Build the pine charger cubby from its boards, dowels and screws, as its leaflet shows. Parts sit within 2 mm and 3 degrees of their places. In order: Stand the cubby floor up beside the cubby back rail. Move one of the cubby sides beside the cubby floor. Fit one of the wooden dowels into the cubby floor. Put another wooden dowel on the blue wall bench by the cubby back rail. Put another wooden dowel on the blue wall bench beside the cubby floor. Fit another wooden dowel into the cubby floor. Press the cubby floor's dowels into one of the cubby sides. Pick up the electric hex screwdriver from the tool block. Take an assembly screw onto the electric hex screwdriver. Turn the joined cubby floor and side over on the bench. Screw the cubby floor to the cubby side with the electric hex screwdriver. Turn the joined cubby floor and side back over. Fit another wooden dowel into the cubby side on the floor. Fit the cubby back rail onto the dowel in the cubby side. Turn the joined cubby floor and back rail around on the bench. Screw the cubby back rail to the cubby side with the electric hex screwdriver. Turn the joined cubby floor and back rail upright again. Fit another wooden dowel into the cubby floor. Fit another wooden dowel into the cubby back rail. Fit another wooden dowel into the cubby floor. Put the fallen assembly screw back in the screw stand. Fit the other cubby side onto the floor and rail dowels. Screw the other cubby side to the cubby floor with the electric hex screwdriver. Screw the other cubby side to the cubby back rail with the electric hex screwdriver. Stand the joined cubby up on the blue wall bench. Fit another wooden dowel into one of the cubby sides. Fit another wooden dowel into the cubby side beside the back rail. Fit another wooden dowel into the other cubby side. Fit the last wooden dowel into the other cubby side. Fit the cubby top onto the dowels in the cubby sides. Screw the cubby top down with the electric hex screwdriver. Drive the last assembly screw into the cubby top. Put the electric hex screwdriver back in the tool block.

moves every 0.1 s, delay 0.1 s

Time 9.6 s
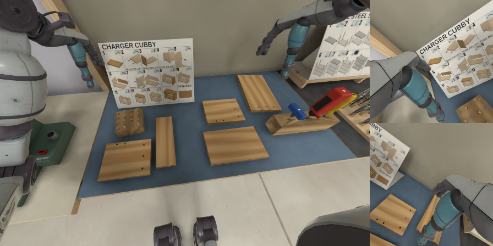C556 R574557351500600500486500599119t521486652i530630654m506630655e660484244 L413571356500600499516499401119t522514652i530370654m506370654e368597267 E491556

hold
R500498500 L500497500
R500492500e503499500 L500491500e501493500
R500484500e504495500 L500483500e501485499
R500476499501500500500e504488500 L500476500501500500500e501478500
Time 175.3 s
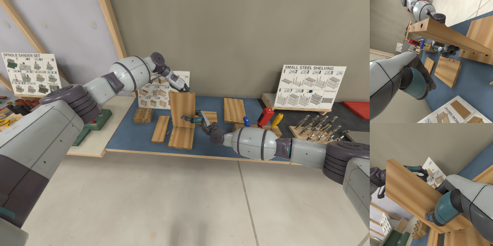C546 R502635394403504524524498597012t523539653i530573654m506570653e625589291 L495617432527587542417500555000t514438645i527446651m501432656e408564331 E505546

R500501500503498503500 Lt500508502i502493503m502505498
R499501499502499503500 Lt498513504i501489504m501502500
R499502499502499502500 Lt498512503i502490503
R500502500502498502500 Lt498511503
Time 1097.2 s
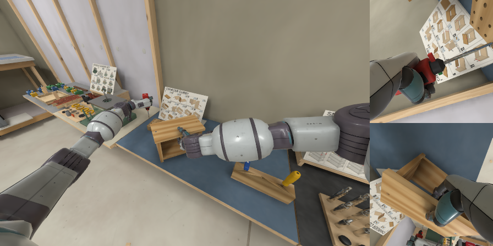C538 R494623388461499592500600501011t521540653i532572654m506572654e604548300 L427613480507507600401514506000t513444640i527462631m508457597e387605317 E518537

L500499499499499500500
hold
L500499500
hold
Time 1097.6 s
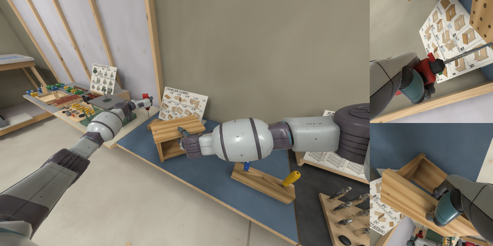C538 R494623388461499592500600501011t521540653i532572654m506572654e604548300 L427613480506507600401514505000t513444640i527462631m508457597e387605317 E518537

Rt506536484
hold
L500498500
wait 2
L500500500499500499500
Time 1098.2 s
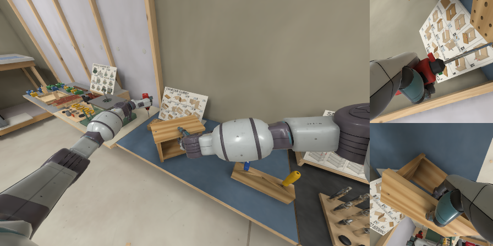C538 R494623388462499592500600501011t522540653i532572654m506572654e604548300 L427613480506507600401514505000t513444640i527462631m508457597e387605317 E518537

hold
L506500505500500500500
L514500514501500500500
L520503520501500500500
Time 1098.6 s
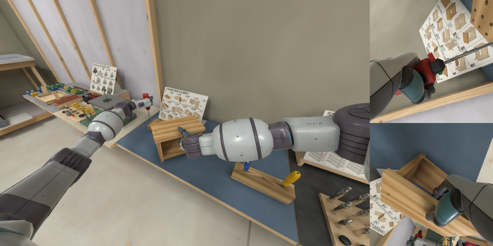C538 R494623388462499592500600501011t522540653i532572654m506572654e605548301 L428613482506506600401514505000t513444640i527462631m508457597e388605318 E518537

L520506520501500500500
L514508515
L509511509
L503509505
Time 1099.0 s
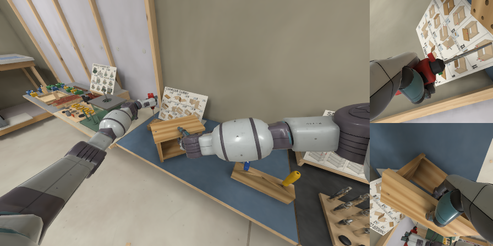C538 R494623388461499592500600501011t522540653i532572654m506572654e604548300 L435616489507504600401515506000t513444640i527462631m508457597e400603325 E518537

hold
L500499500
hold
hold
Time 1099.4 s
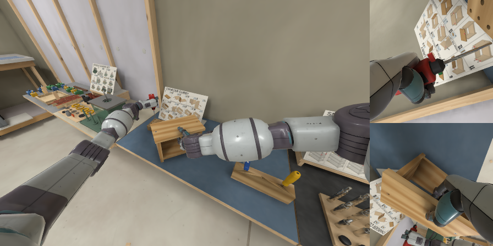C538 R494623388462499592500600501011t522540653i532572654m506572654e604548300 L436618490507504600401515506000t513444640i527462631m508457597e403603327 E518537

hold
Rt507537484i497473487
L500499499
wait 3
L499499499
L499500499
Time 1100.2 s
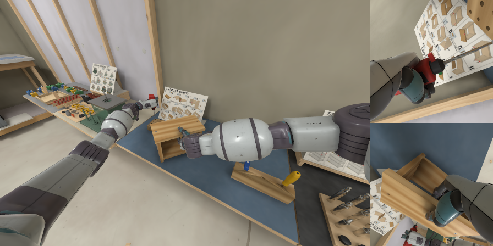C538 R494623388462499592500600501011t522540653i531572654m506572654e604548300 L435618490506504600401514506000t513444640i527462631m508457597e403603326 E518537

L499501500
L500501500
L500501500
L500502499
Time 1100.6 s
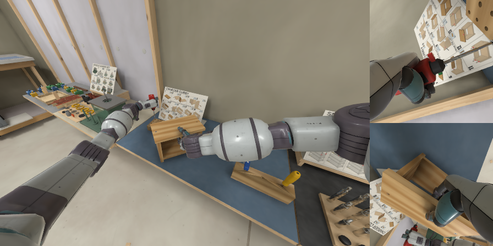C538 R494623388462499592500600501011t522540653i531572654m506572654e604548300 L435619490507504600401514506000t513444640i527462631m508457597e403604326 E518537

L500502500
L500503500
L500504500
L500505499
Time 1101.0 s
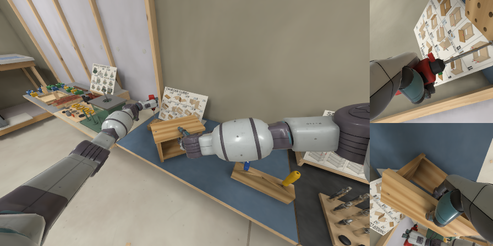C538 R494623388462499592500600501011t522540653i531572654m506572654e604548301 L435620490506505600401515506000t513444640i527462631m508457597e404603327 E518537

hold
L500505500
hold
hold
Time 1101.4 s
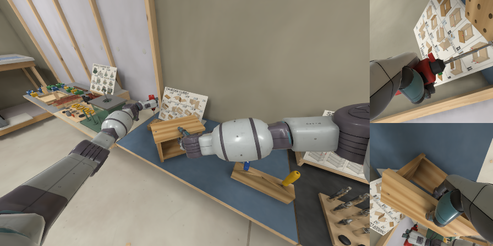C538 R494623388462499592500600501011t522540653i531572654m506572654e604548301 L435620490506506600401514506000t513444640i527462631m508457597e403603327 E518537

hold
hold
hold
hold
